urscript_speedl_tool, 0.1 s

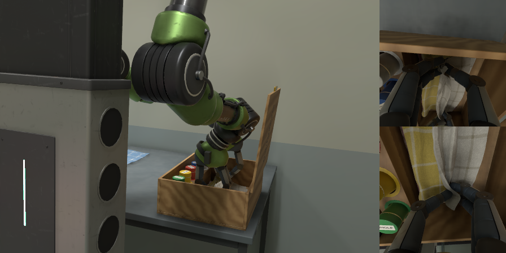R 72 349 883, 1 100 -1, 95 -2 -33, 0, tips 0 10 139, 12 21 145, -12 21 145. L 136 349 1065, 1 100 -1, 94 -1 -33, 0, tips 0 7 141, 12 -6 144, -12 -5 145. Base. Camera 1200, 1 18 98, 100 -5 0

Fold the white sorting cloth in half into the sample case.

speedl(in_tool([-0.001, -0.009, -0.018, 0.00, 0.00, 0.00]), a=5) # right
rq_move(255) # right
set_thumb([0.000, 0.000, 0.000]) # right
set_index([0.000, 0.000, 0.000]) # right
set_middle([0.000, 0.000, 0.000]) # right
speedl(in_tool([-0.006, -0.007, -0.014, 0.00, 0.00, 0.00]), a=5) # left
rq_move(255) # left
set_thumb([0.000, 0.000, 0.000]) # left
set_index([0.000, 0.000, 0.000]) # left
set_middle([0.000, 0.000, 0.000]) # left
set_base([0.000, 0.000, 0.00])
